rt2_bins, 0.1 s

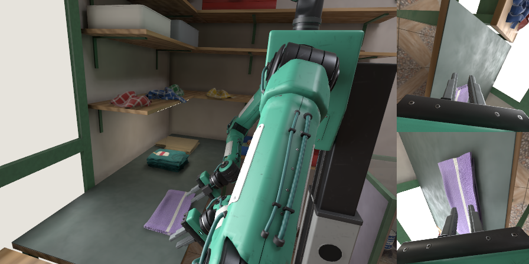R 387 -20 855, 73 13 -67, -67 -6 -74, 22. L 346 232 855, 73 7 -67, 66 13 74, 22. Base. Camera 127 764 1387, 29 -92 -28, -95 -31 5

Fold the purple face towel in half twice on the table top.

0 128 127 130 131 132 123 203 131 126 130 129 131 123 205 128 128 128
